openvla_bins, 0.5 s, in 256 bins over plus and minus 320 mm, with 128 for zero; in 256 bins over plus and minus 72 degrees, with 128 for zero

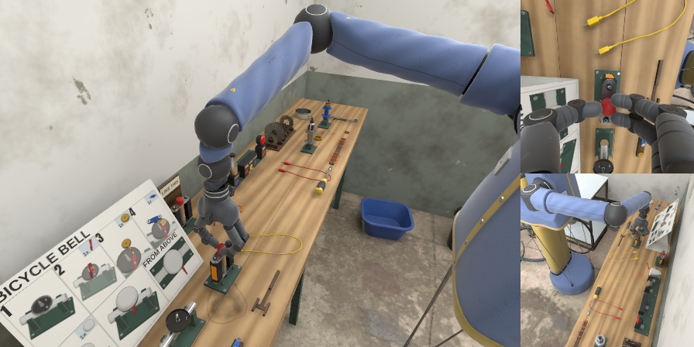R -106 202 829, -1 85 53, 91 23 -35, 12, tips 0 -19 158, 15 14 160, -15 17 160. Base. Camera 736, 2 -84 -54

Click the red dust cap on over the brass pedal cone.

128 129 129 128 128 128 0 128 130 127 128 127 128 128 126 127 128 128 128
